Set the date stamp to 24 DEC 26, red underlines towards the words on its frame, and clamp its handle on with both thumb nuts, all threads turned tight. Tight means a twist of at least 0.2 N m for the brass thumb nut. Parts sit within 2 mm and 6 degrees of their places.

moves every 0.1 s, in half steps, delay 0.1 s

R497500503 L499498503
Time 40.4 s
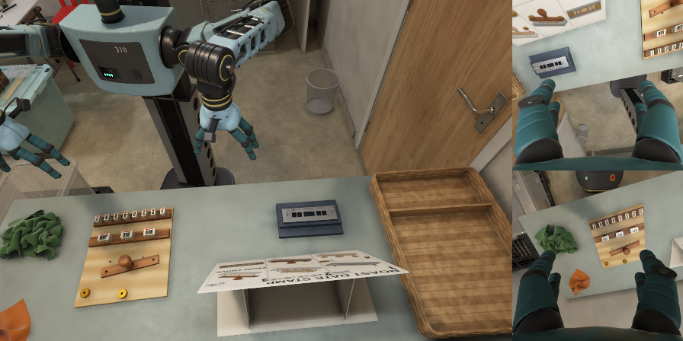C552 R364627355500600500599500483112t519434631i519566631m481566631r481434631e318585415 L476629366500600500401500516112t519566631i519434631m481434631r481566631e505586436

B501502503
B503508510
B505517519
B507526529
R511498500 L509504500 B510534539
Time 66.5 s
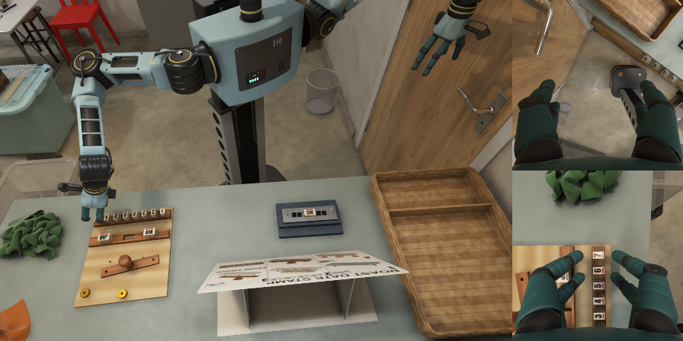C552 R365695362458591496489499599038t519473631i519527631m481527631r481472631e377618434 L625629445500600500417500444112t519566631i519434631m481434631r481566631e599585516

hold
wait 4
R501500502
R503500501
hold
hold
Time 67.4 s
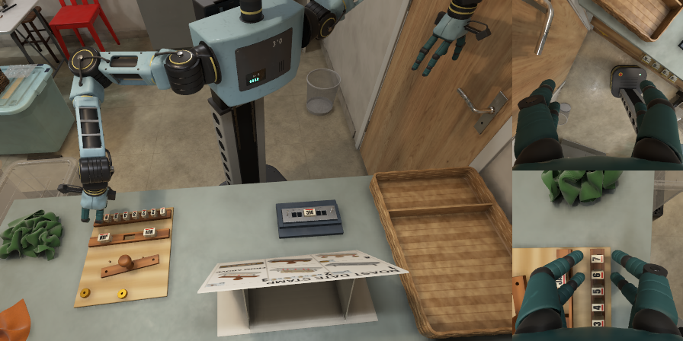C552 R365696362458591496489500599038t519473631i519527631m481527631r481472631e377617434 L625629445500600500417500444112t519566631i519434631m481434631r481566631e598585516

hold
R501506502t500501500m500499500r500501500
R501514502t500504499i500494499m500493499r500506499
R501526502t500501500i500499500m500499500r500501500
R500534500t500504499i500494499m500494499r500506499
R498534501t500499500i500501500m500502500r500499500
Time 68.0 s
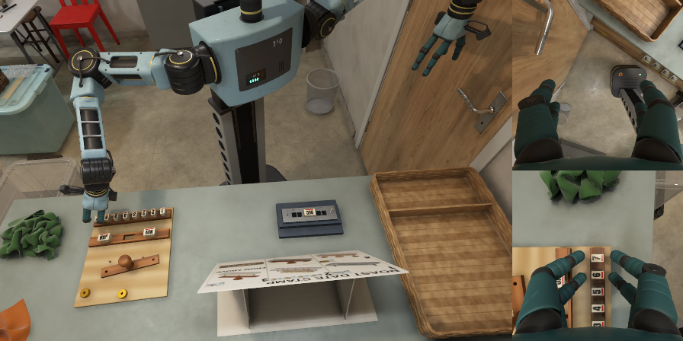C552 R365698362458591496489500599033t519475631i519524630m481524631r481475631e376617433 L625629445500600500417500444112t519566631i519434631m481434631r481566631e598585516

R498528501
R501518502t500498501i500502501r500498501
hold
hold
Rt500505500i500495500m500495500r500505500
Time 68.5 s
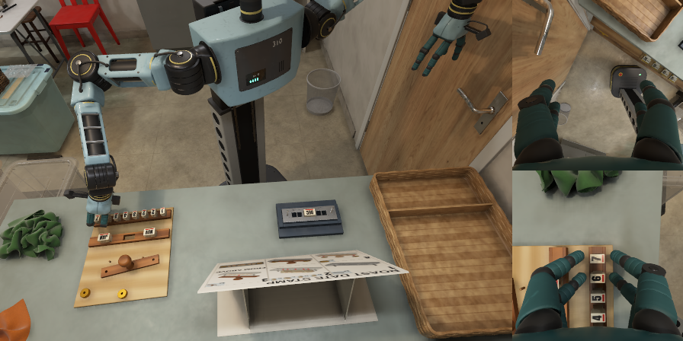C552 R365703362458591496489500599035t519474631i519525631m481525631r481475631e376618431 L625629445500600500417500444112t519566631i519434631m481434631r481566631e598585516

Rm500490500
Rt500506500i500495500m500496500r500505500
Rt500505500i500495500m500496500r500505500
Rt500505500i500495500m500497500r500505500
Rt500503499i500495499m500495499r500505499
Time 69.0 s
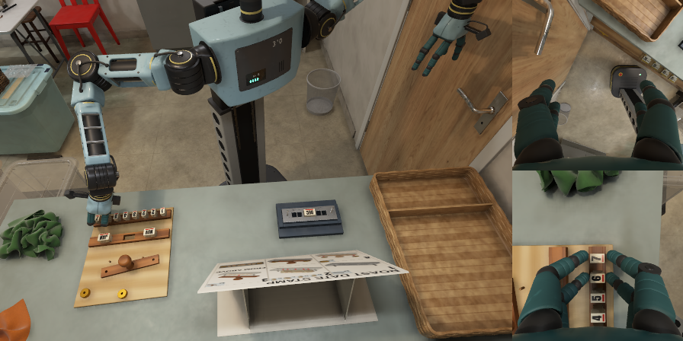C552 R365703362458591496489500599023t519481631i519520631m481519631r481480631e376618431 L625629445500600500417500444112t519566631i519434631m481434631r481566631e598585516

Rt500509497i500486495m500485495r500514495
Rt500514494i500479490m500477490r500522490
Rt500511495i500484492m500480491r500520491
Rt500494503i500509504m500500501r500501500
Rr500502501
